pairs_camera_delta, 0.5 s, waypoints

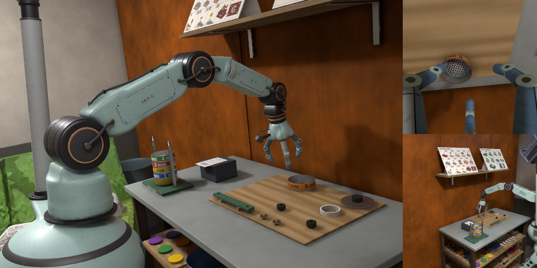R 305 91 1338, 26 92 30, 6 -33 94, 94, tips 0 -56 146, 47 28 146, -47 28 146. Base. Camera 498, -12 -97 -19

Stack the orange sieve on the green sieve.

position x=+48 y=+40 z=-13 rotation rx=-1.9 ry=-3.2 rz=-0.8 grip=+11 thumb thumb_x=+0 thumb_y=-5 thumb_z=+0 index index_x=+5 index_y=+2 index_z=+0 middle middle_x=-5 middle_y=+2 middle_z=+0
